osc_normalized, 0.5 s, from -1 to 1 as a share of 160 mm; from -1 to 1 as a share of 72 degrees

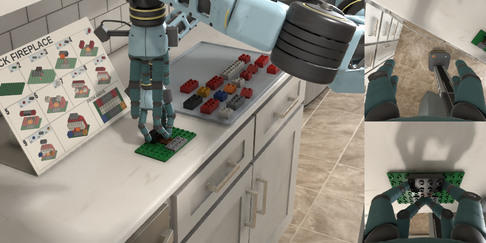R 494 -137 948, -16 8 -98, -45 -89 0, 57, tips 19 -35 130, 19 38 131, -19 5 132, -19 -5 132. L 453 291 1274, 0 0 -100, 0 -100 0, 112, tips 19 66 131, 19 -66 131, -19 -66 131, -19 66 131. Base. Camera 315 1206 1726, 8 -87 -48, -100 -8 -1

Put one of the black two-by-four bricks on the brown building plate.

[0.005, -0.013, -0.038, 0.000, 0.000, 0.000, 0.25, 0.000, 0.000, 0.000, 0.000, 0.000, 0.000, 0.000, 0.000, 0.000, 0.000, 0.000, 0.000, 0.000, 0.001, 0.000, 0.000, 0.000, 0.000, -1.00, 0.000, 0.000, 0.000, 0.000, 0.000, 0.000, 0.000, 0.000, 0.000, 0.000, 0.000, 0.000, 0.000, 0.000, 0.000]
